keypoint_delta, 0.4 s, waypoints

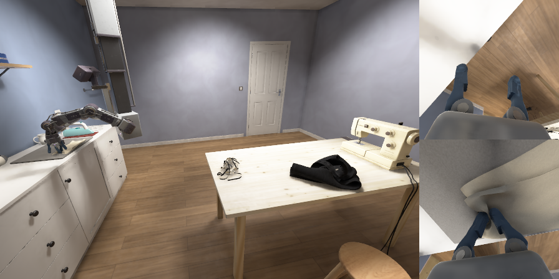R -1264 538 1251, -1 100 4, -19 -4 98, 3. L -1092 442 1064, 0 100 0, 79 0 62, 72. Base. Camera 675, -1 36 93, 100 4 0

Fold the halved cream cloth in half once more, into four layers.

R500502503499500504500500495 L500500500 B500500500
